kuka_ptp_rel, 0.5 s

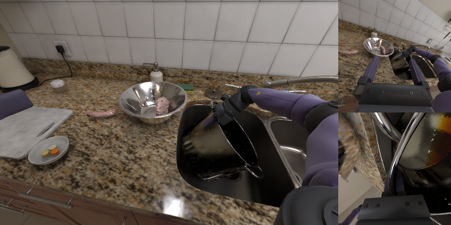R joints 81 83 -94 67 -45 63 8, 362 -404 939, 38 47 -79, -51 -61 -61, 6. L joints 62 53 -22 143 77 -50 -138, 310 26 1234, 50 -86 -7, -82 -50 26, 68. Torso joints 380. Head -34 38. Camera 114 -54 1315, 65 -44 -62, -56 -83 0

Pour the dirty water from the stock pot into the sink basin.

R: PTP_REL {A1 -0.84, A2 16.33, A3 2.14, A4 12.38, A5 17.85, A6 -7.04, A7 -2.89}
R: GRIP(0.3)
L: PTP_REL {A1 -0.09, A2 0.05, A3 0.02, A4 -0.08, A5 0.08, A6 0.08, A7 -0.15}
